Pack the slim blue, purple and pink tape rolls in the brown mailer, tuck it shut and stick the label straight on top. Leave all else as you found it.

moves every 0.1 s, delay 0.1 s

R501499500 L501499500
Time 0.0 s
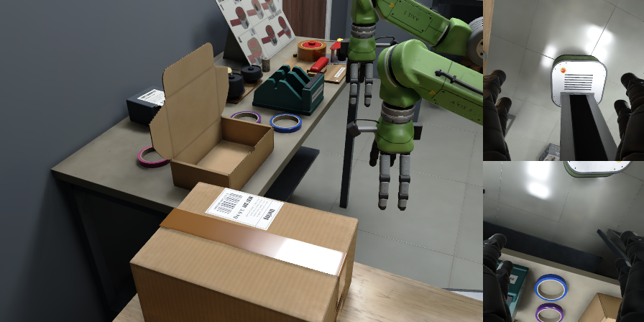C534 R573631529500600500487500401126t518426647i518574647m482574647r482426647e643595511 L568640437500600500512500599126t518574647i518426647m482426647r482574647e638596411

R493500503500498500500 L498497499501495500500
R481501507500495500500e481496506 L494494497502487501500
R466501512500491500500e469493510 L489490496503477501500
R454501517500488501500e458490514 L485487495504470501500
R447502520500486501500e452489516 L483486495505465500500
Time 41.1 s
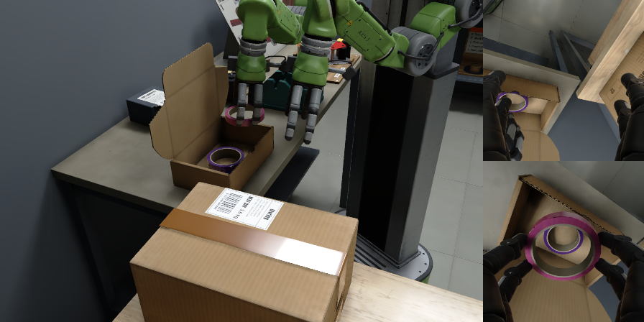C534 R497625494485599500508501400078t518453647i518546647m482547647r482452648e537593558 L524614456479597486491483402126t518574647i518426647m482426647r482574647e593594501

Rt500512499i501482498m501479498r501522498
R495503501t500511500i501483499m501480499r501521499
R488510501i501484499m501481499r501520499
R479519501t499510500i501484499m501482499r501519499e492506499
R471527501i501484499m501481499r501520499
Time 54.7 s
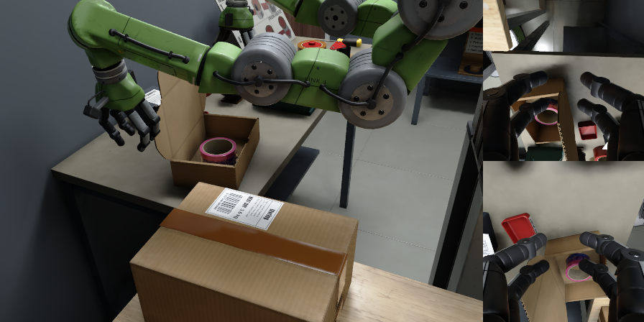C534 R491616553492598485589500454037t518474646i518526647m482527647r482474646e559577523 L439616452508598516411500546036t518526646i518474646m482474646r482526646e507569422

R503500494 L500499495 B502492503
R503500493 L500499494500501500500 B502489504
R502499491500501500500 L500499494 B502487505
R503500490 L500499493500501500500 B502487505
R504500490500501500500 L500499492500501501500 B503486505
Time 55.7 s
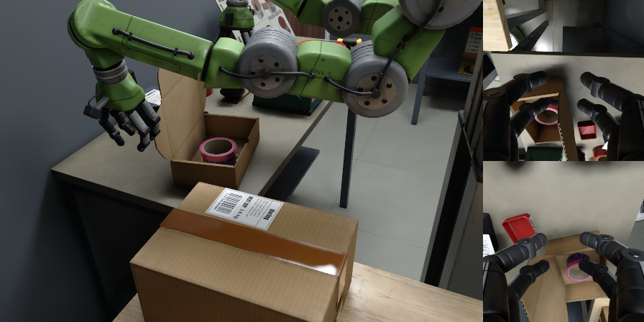C534 R491616553492599485589500454037t518474646i518526647m482527647r482474646e562579529 L439616452508598516411499546036t518526646i518474646m482474646r482526646e509569429

R503499489 L500499491500501500500 B503486506
R503500490500501500500 L500499492500501500500 B503487505
R502499491 L500500493 B502488504
R502499492500501500500 L499499494500501500500 B502490504
R503499493 L500499495 B501492504
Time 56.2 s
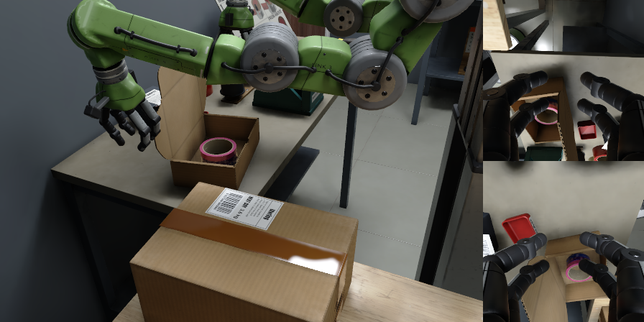C534 R491616553492598485589500454037t518474646i518526647m482527647r482474646e563580534 L439616453508598516411500546036t518526646i518474646m482474646r482526646e510568432

R502500495 L500499496 B501494502
R502499496 L501500496 B501496501
hold
hold
L501499499
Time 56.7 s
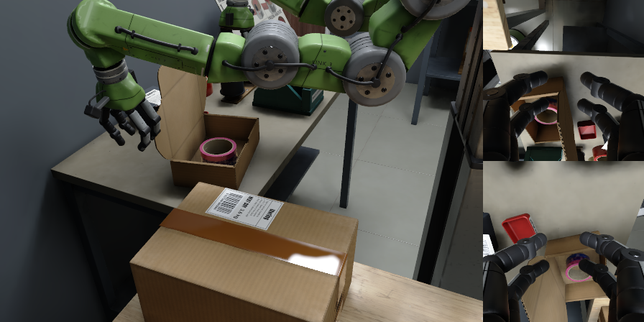C534 R491616553492598485589500454037t518474646i518526647m482527647r482474646e564581535 L439616453508598516411500546036t518526646i518474646m482474646r482526646e510568434

hold
hold
hold
R493499504500497500500 L506499498500494500500
R483499508500494500500 L511499495500489500500
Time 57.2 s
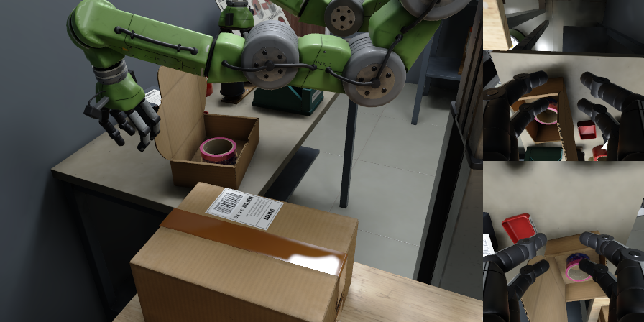C534 R491616553492598485589500455037t518474646i518526647m482527647r482474646e564581535 L439616452508598516411500545036t518526646i518474646m482474646r482526646e510568434

R472499512500490500500 L513499493500486500500
R467499514500488500500e465485515 L512499494500487500500
R470498513500489501500e470484513 L508499496499492499500e505505498
R477499509500492501500t500501500i500499500m500499500r500501500e477489509 L504499500
R486500499501496501500t500504499i500493498m500493498r500506499e487497503 L504500507t500496499i500506499m500506499r500494499
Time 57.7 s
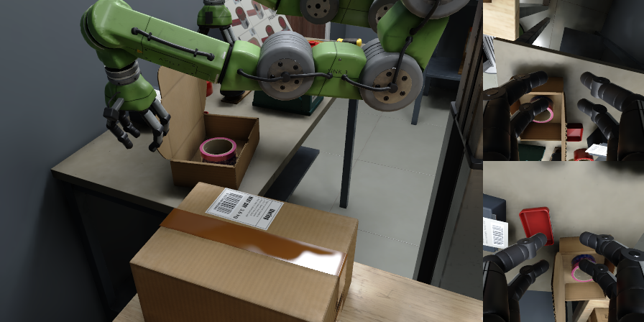C534 R475616559496598482596499472036t518474646i518526647m482526647r482474646e547573542 L444615450505599516404500527036t518526646i518474646m482474646r482526646e516572432

R493499488t500501500i500498500m500498500r500501500 L506499513500500500500t500498500i500502500m500502500r500498500
R495498479t500504499i500493498m500493498r500507498 L509499520t500495499i500507499m500507499r500493499
R494498473500500501500t500514496i500481494m500481494r500519494 L511498525t500486495i500520493m500520493r500480493
R493499471t500503501i500497501m500497501r500503501 L511499528t500497501i500503501m500503501r500497501
R492500472t500501502i500501502m500501502r500500502 L510500528t500496500i500506499m500506499r500494499
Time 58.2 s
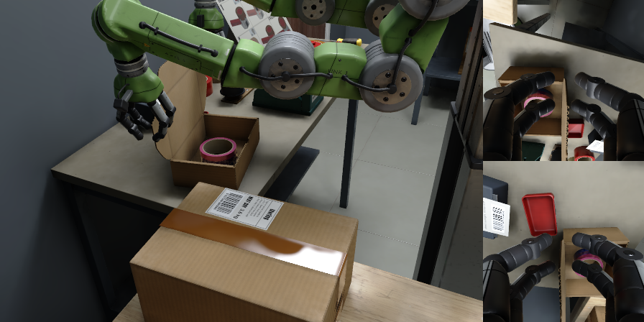C534 R471615548496598483596500474011t518485644i518512643m482512643r482488643e545574537 L447615461504599516404500526011t518515644i518489643m482489643r482512643e518574437

R493500477t500501501i500499501m500499501r500501501 L508500524t500489496i500515494m500515494r500485494
R495500482t500511496i500485494m500485494r500515494 L507500517t500481492i500524488m500524488r500476488
R498499490t500503500i500497501m500497501r500503501 L504499509t500503502i500495503m500495503r500505503
Rt500501501i500500502m500500502r500500502 Lt500503502i500498502m500500501r500499501
Rt500499503i500508504m500508504r500492504 L502498500t500490496i500516492m500518492r500481491
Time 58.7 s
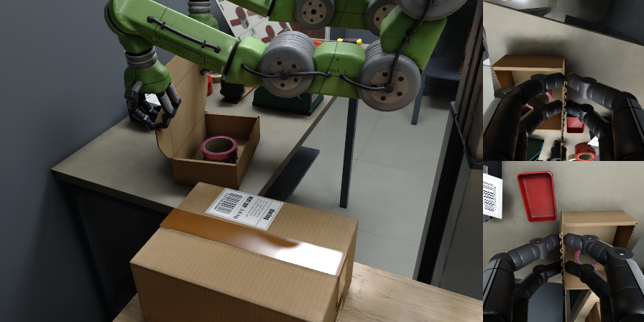C534 R468616540496598483596500474005t518488645i518509644m482509644r482490644e544575534 L449615469505599516404500526003t518511644i518492643m482492643r482509644e519575440

Rt500502501m500505501r500495501 Lt500473485i500536476m500536476r500463475
Rt500504501 L501499500t500473484i500536473m500537473r500462472
Rt500505500i500502500 Lt500476484i500534474
Rt500505500 Li500534475
Rt500506500
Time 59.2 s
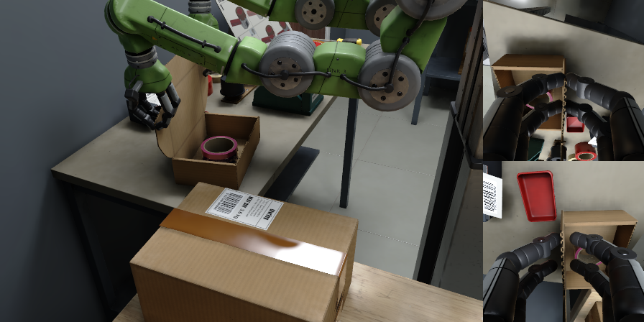C534 R469616540496598483596500474008t518491647i518515647m482515646r482484646e544575534 L449616469505599516404500526000t518508643i518495642m482494643r482507643e519575441

Rt500508496i500486495m500487495r500513495 Lt500477485
Rt500519489i500469484m500470485r500530485
Rt500527479i500458470m500459471r500541471
R501499499500501500500t500528478i500460470r500534474 L502499499500499500500
R503498499500507500500t500528479i500461471m500465474r500533476 L504499499500493500500
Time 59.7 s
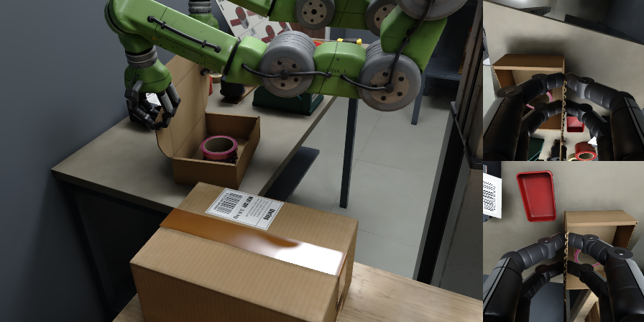C534 R469616540496598483596500473000t519497644i518509644m482507643r482495642e544575534 L449615469505599516404500526000t518507643i518495642m482494643r482507643e519575440

R505498498500514500500t500527480m500465475 L506499498500486500500
R508499496500522501500 L509499499500478500500
R510499495500528500500 L511500499500472500500
R510499493500531500500 L512500500500469500500
R509499492500533500500 L512500501500468500500e514511500
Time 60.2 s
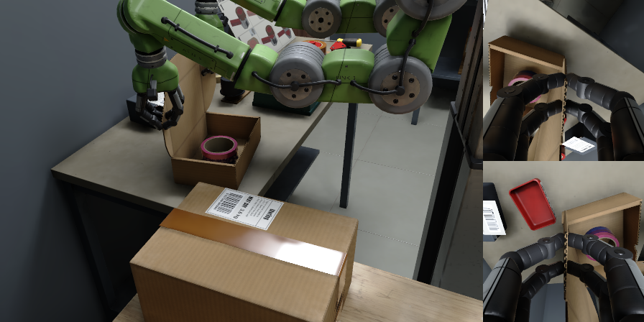C534 R471615539490598486581500442000t519497644i518509644m482507643r482495642e548580533 L452615469498598517400500491000t518508643i518496642m482494643r482506643e523580440

R508499491500534500500 L511500503500467500500
R506499490500533500500 L510499504500466500500
R506500489500533501500 L511500505501466500500
R507501488500533502500 L512500505501467501500
R508501487500532504500e504508495 L514501505502468503500e517514501
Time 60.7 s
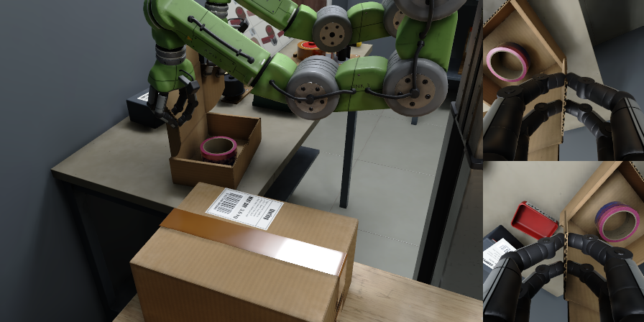C534 R475616535482598495533501406000t519497644i518509644m482507643r482495642e554588529 L457616471488598514424499436000t518508643i518496642m482494643r482506643e530587440

R509501487500531506500 L515502505503469505500
R511503486500529510500 L517503505505471508500
R513505486500527512500 L518504504507473510500
R515508487501523515500 L519508501508478512500
R517511488502517518500 L520511499509483515500
